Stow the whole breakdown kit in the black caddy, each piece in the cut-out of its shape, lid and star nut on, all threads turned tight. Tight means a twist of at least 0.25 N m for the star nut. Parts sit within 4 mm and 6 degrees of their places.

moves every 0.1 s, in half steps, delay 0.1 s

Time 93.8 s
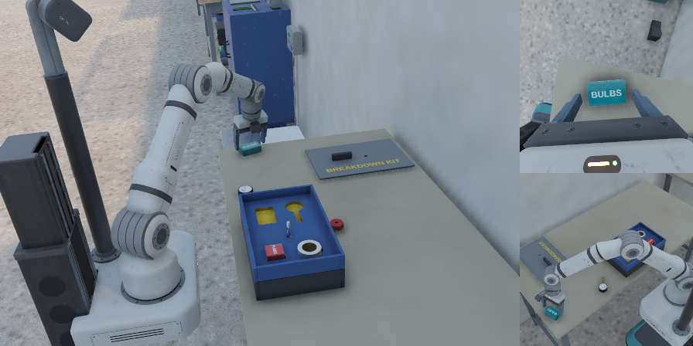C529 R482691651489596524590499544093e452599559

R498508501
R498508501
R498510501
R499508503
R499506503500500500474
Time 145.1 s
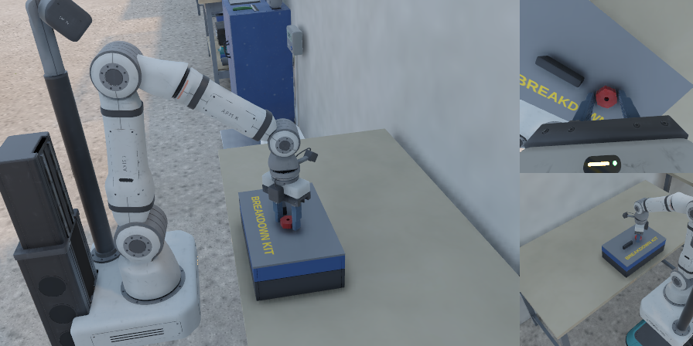C529 R510670497501600500580499440045e429566492

R500500500500376500500
R500500500500378500500
R503500501500378500500
R500500500500378500500
R500498500500380500500
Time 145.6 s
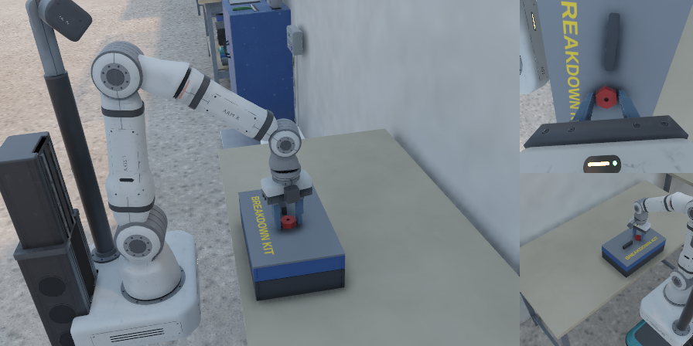C529 R510671497501600500591499542045e429566492

R500500500500392500500
R501500502500408500479
R500500500500440500500
R500498500500470500500
hold
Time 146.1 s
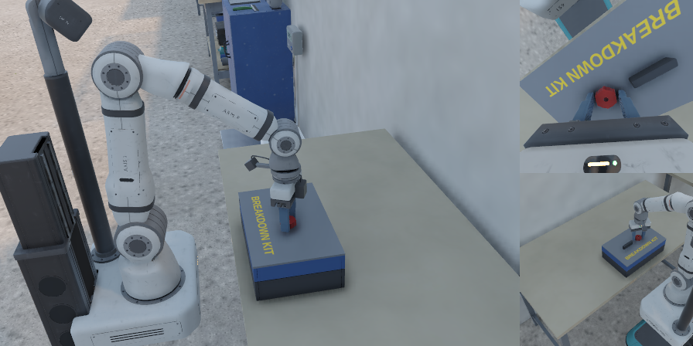C529 R510671497501600500528500596042e429566492

R500500500
hold
hold
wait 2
R500500500500526500500
R500500500500556500500
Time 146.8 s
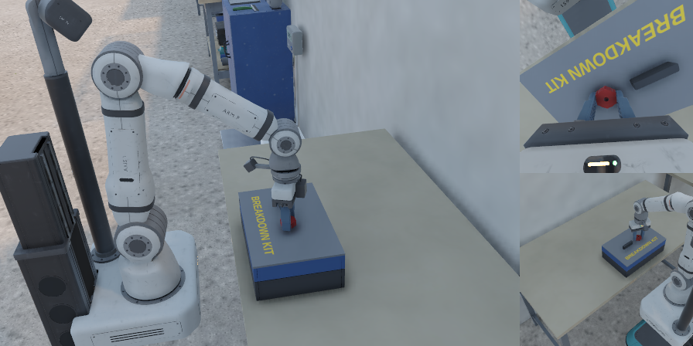C529 R510671497501600500526500597035e429566492

R500500500500586500500
R500500500500602500500
R500500500500612500500
R500500500500614500500
R500500500499614498500
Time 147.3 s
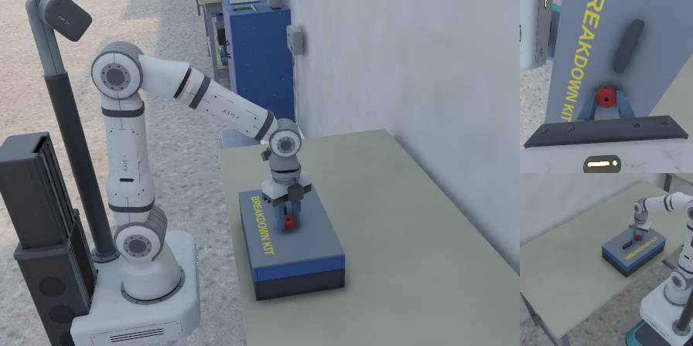C529 R510671497501600500588499547035e429567492

R500500500499614498500
R500500500500616500500
R500500500499616498500
R500500500499614498500
R500500500499614498500
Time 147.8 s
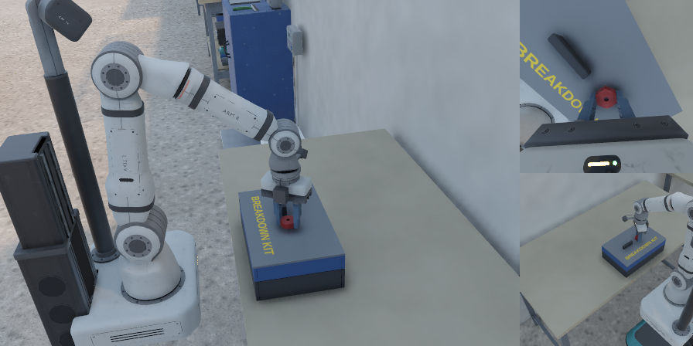C529 R510671497501600500587500451035e429566492

R500500500499614498500
R500500500500614500500
R500500500500614500500
R500500500499614498500
R500500500500614500500
